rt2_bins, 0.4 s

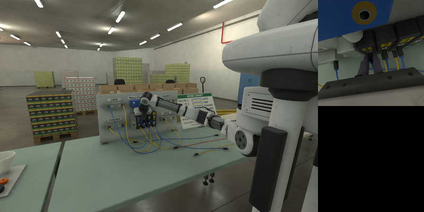R 945 157 146, 59 0 -81, 0 -100 0, 13. Base. Camera -27 490 475, 87 -44 -21, -44 -90 1

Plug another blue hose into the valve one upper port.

0 129 128 128 128 127 128 191 128 128 128
